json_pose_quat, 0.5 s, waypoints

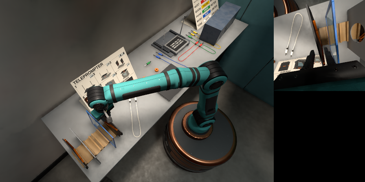R 566 507 189, 0 -3 -100, 20 98 -3, 32. Base. Camera 216 742 1058, 29 -46 -84, -85 -53 0
{"arm": {"position": [0.566, 0.507, 0.189], "rotation": [0.001, 0.099, 0.995, -0.017], "gripper": 0.032}, "base": [0.000, 0.000, 0.000]}

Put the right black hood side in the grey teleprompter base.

{"arm": {"position": [0.566, 0.506, 0.145]}}
